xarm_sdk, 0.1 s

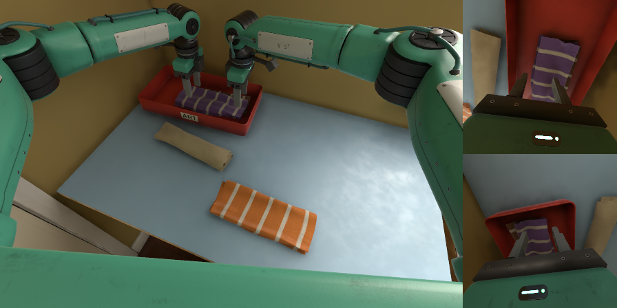R 703 18 96, 1 0 -100, -96 28 -1, 52. L 740 178 92, -1 0 -100, 96 -28 -1, 52. Base. Head 4 54. Camera 130 6 574, 58 4 -81, 7 -100 0
right.set_servo_cartesian([702.9, 17.7, 96.1, -179.2, 0.0, -106.3])
right.set_gripper_position(399)
left.set_servo_cartesian([740.0, 178.4, 92.5, -179.5, 0.0, 73.6])
left.set_gripper_position(403)
base.move(0.0, 0.0, 0.0)
head.move(4.1, 54.0)

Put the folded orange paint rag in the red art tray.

right.set_servo_cartesian([673.2, 2.1, 101.1, -179.8, -0.2, -106.3])
right.set_gripper_position(422)
left.set_servo_cartesian([712.0, 164.8, 96.3, -179.3, 0.1, 73.6])
